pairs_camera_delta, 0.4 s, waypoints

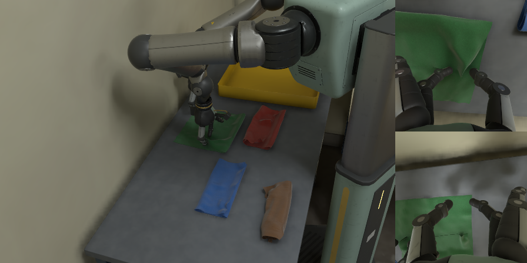R -9 -116 1720, -8 74 66, 38 -59 71, 32, tips 0 -26 145, 23 97 134, 0 24 146, -23 103 129. L 36 23 1560, 9 76 64, -38 62 -69, 32, tips 0 26 144, 23 -101 131, 0 -24 146, -23 -103 129. Base. Camera 998, -7 -79 -61

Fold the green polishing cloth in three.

R: position x=+0 y=+0 z=+0 grip=+1 thumb thumb_x=+0 thumb_y=+0 thumb_z=+0 index index_x=+0 index_y=+4 index_z=-4 middle middle_x=+0 middle_y=+1 middle_z=+0 ring ring_x=+0 ring_y=+0 ring_z=+0 | L: position x=+0 y=+0 z=+0 grip=-12 thumb thumb_x=+0 thumb_y=-6 thumb_z=+0 index index_x=+0 index_y=-1 index_z=-1 middle middle_x=+0 middle_y=+7 middle_z=+0 ring ring_x=+0 ring_y=+0 ring_z=+0 | base forward=+0 left=+0 turn_left=+0.0
